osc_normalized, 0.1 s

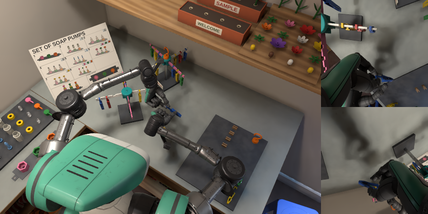R 554 -56 162, 88 -40 -25, 5 60 -80, 9, tips 15 29 125, 15 65 125, 7 42 72, -10 40 65, -22 41 57. L 571 -19 188, -19 -79 -59, -7 -59 81, 1, tips 15 -35 124, 16 -57 126, 7 -45 63, -10 -42 56, -22 -41 51. Base. Camera -103 -246 1181, 54 20 -82, 35 -94 0

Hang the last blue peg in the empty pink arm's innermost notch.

[-0.059, -0.038, 0.017, 0.049, -0.009, -0.102, 0.81, 0.000, 0.000, 0.000, 0.000, 0.000, 0.000, 0.000, 0.007, 0.002, 0.000, 0.000, 0.000, -0.001, -0.007, 0.004, 0.002, 0.013, 0.002, -0.001, -0.027, -0.056, 1.00, 0.000, 0.000, 0.000, 0.000, 0.000, 0.000, 0.000, 0.000, 0.000, 0.000, 0.000, 0.000, 0.000, 0.000, 0.000, 0.000, 0.000, 0.000]
